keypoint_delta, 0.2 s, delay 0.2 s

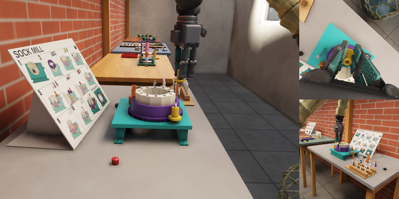R 117 159 824, 1 100 -1, 35 -1 -93, 17. Base. Camera 346, 1 30 95, 100 -3 0

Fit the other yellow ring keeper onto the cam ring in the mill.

R500524516502499493500500510 B500500500
